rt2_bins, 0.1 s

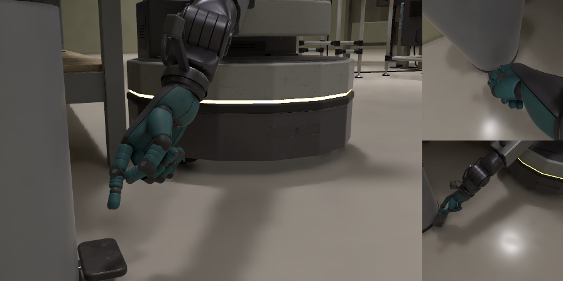R 664 -413 134, 76 0 -65, -41 -77 -49, 0, tips 33 78 94, 29 110 116, 5 29 74, -8 26 69, -19 29 64. Camera 1162 -552 304, -91 36 -22, 37 93 -1

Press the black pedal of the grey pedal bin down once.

0 125 126 119 128 128 128 255 128 128 128 128 128 128 128 128 128 128 128 128 128 128 128
